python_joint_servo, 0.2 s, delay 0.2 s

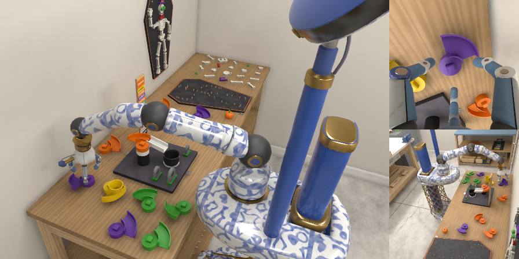R joints -18 67 -18 54 17 53 53, 706 98 59, 14 -3 -99, 62 -77 11, 83, tips 0 -50 146, 43 25 146, -43 25 146. Torso joints 575. Base. Camera -30 819 999, 28 -75 -59, -93 -38 5
arm.servo_j([-0.310, 1.170, -0.313, 0.951, 0.289, 0.922, 0.927])
arm.gripper.move(0.083)
arm.move_thumb(0.000, -0.050, 0.146)
arm.move_index(0.043, 0.025, 0.146)
arm.move_middle(-0.043, 0.025, 0.146)
torso.move(0.575)
base.move(0.000, 0.000, 0.000)

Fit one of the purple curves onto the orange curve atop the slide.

arm.servo_j([-0.304, 1.230, -0.304, 0.935, 0.295, 0.875, 0.928])
arm.gripper.move(0.068)
arm.move_thumb(0.000, -0.041, 0.146)
arm.move_index(0.036, 0.020, 0.146)
arm.move_middle(-0.036, 0.021, 0.146)
